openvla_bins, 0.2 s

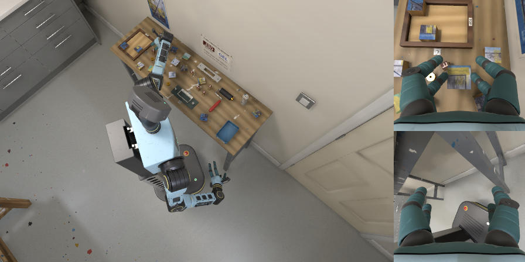R 138 260 1630, 8 -63 78, 59 66 47, 112, tips 19 -66 131, 19 66 131, -19 66 131, -19 -66 131. L -281 -618 1720, -42 -15 89, 67 -71 20, 57, tips 19 37 131, 19 -37 131, -19 -30 131, -19 29 131. Base. Camera 2324, -5 -32 -95

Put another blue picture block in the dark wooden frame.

128 128 128 128 128 128 255 128 128 128 128 128 128 128 128 128 128 128 128 128 128 128 128 128 128 129 128 128 128 128 128 128 128 128 128 128 128 128 128 129 128
